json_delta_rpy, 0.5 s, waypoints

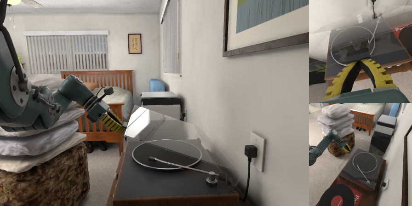R 499 -106 197, 0 -71 -70, -100 0 0, 0. Camera -190 -201 415, 98 -4 -17, -4 -100 -2

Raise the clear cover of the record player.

{"arm": {"position": {"x": 0.4, "y": -63.0, "z": 109.2}, "rotation": {"roll": 4.8, "pitch": -0.3, "yaw": 0.1}, "grip": 0.01}}
